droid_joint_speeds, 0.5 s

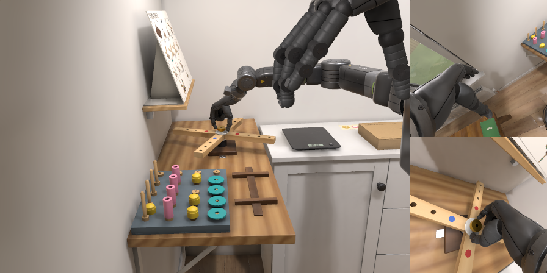R joints 96 74 -94 73 -109 57 -144, 539 -595 96, 0 0 -100, 87 -50 0, 26, tips 15 18 124, 15 75 125, 6 43 74, -10 40 66, -22 39 60. L joints 11 128 32 102 121 -80 29, 365 328 443, 0 0 -100, -100 0 0, 96, tips 15 12 123, 21 -106 124, 4 -106 125, -13 -107 122, -28 -104 102. Torso joints 262. Base. Camera 472 685 526, 10 -93 -34, -100 -8 -5

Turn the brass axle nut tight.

[0.00, 0.00, 0.00, 0.00, 0.00, 0.00, 0.00, 0.86, 0.000, 0.018, 0.000, 0.001, -0.019, 0.000, 0.000, 0.000, 0.000, 0.000, 0.000, 0.000, 0.000, 0.000, 0.000, 0.00, 0.00, 0.00, 0.00, 0.00, 0.00, 0.00, 0.00, 0.000, 0.000, 0.000, 0.000, 0.000, 0.000, 0.000, 0.000, 0.000, 0.000, 0.000, 0.000, 0.000, 0.000, 0.000, 0.000, 0.000, 0.000, 0.000]
